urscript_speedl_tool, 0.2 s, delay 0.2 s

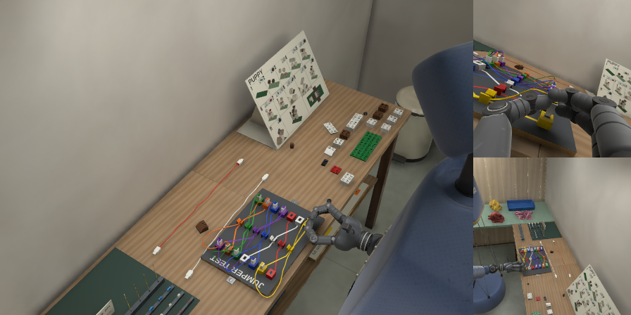R 221 1379 1146, -84 7 54, 49 -35 80, 0, tips 0 -12 160, 15 2 156, -15 16 163. Base. Camera 1445, -1 69 72, 100 1 0

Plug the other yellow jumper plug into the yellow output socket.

speedl(in_tool([-0.010, -0.006, 0.003, 0.00, 0.00, 0.00]), a=5)
rq_move(255)
set_thumb([0.000, 0.000, 0.000])
set_index([0.000, 0.000, 0.000])
set_middle([0.000, 0.000, 0.000])
set_base([0.000, 0.000, 0.00])
